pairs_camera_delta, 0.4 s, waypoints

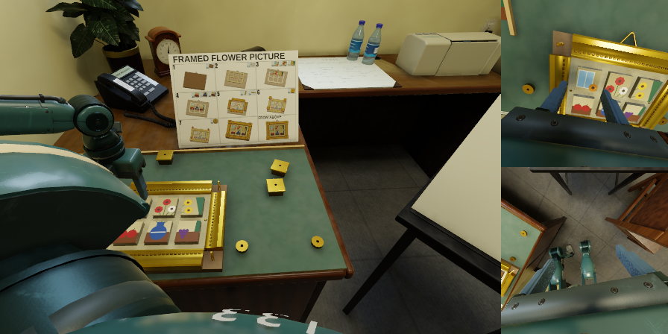R 355 112 212, 0 73 68, 80 41 -44, 110. L -288 64 568, 0 75 66, 100 2 -2, 62. Base. Head 37 43. Camera 1273, 0 -73 -68

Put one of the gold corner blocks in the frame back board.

R: position x=+0 y=+0 z=+0 | L: position x=+155 y=-44 z=+49 rotation rx=+0.8 ry=+5.5 rz=+5.5 | base forward=+0 left=+0 turn_left=+0.0 | head pan=-0.1 tilt=+0.0
